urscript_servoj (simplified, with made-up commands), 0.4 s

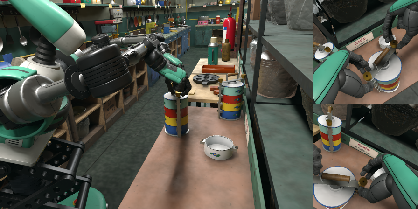R joints 135 27 -98 104 70 -78 108, 608 18 212, 10 29 -95, 94 -35 0, 24, tips 14 26 124, 25 65 125, 6 66 125, -10 42 58, -22 41 53. L joints -43 123 75 97 115 -54 10, 613 150 210, -17 -26 -95, -85 53 1, 25, tips 15 -27 124, 24 -66 125, 6 -68 126, -10 -42 58, -22 -40 53. Torso joints 67. Base. Camera 433 -803 507, 10 92 -38, 99 -13 -6
right: servoj([2.3516, 0.4643, -1.7079, 1.8179, 1.2163, -1.3564, 1.8781])
right: rq_move(190)
right: set_thumb([0.014, 0.026, 0.124])
right: set_index([0.025, 0.065, 0.125])
right: set_middle([0.006, 0.066, 0.125])
right: set_ring([-0.010, 0.042, 0.058])
right: set_little([-0.022, 0.041, 0.053])
left: servoj([-0.7536, 2.1471, 1.3028, 1.6989, 2.0081, -0.9508, 0.1675])
left: rq_move(189)
left: set_thumb([0.015, -0.027, 0.124])
left: set_index([0.024, -0.066, 0.125])
left: set_middle([0.006, -0.068, 0.126])
left: set_ring([-0.010, -0.042, 0.058])
left: set_little([-0.022, -0.040, 0.053])
set_torso([0.067])
set_base([0.000, 0.000, 0.0000])

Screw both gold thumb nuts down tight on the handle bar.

right: servoj([2.2248, 0.6289, -1.6066, 1.7347, 1.5130, -0.9833, 0.9255])
right: rq_move(184)
right: set_thumb([0.015, 0.026, 0.124])
right: set_index([0.024, 0.067, 0.125])
right: set_middle([0.006, 0.068, 0.125])
right: set_ring([-0.010, 0.041, 0.064])
right: set_little([-0.022, 0.040, 0.058])
left: servoj([-0.4981, 2.1741, 1.0836, 1.9868, 1.4241, -0.9915, 1.3492])
left: rq_move(186)
left: set_thumb([0.015, -0.026, 0.124])
left: set_index([0.024, -0.067, 0.125])
left: set_middle([0.006, -0.068, 0.125])
left: set_ring([-0.010, -0.040, 0.064])
left: set_little([-0.021, -0.039, 0.058])
set_torso([0.066])
set_base([0.000, 0.000, 0.0001])
